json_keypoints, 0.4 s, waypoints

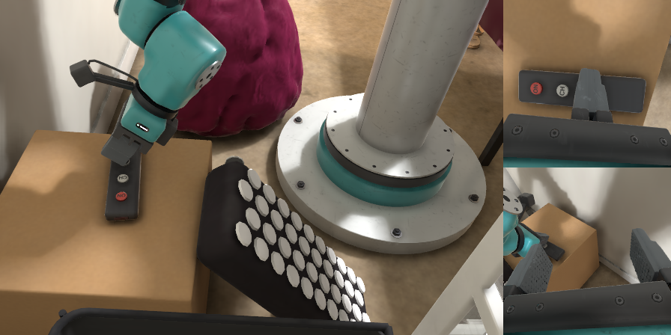R 511 -201 552, 95 15 -27, 17 -98 5, 94. L 662 -14 375, 58 -16 -80, -50 -84 -19, 0. Camera 786 485 852, -42 -56 -72, -83 55 6
{"right": {"points": [396.4, -218.3, 584.4, 501.2, -144.6, 549.2, 520.2, -256.8, 555.2]}, "left": {"points": [592.4, 5.8, 470.5, 657.2, -22.1, 372.9, 667.2, -5.2, 376.8]}}

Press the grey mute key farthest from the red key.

{"left": {"points": [591.5, 7.7, 461.8, 657.0, -21.3, 365.0, 667.2, -4.2, 368.9]}}
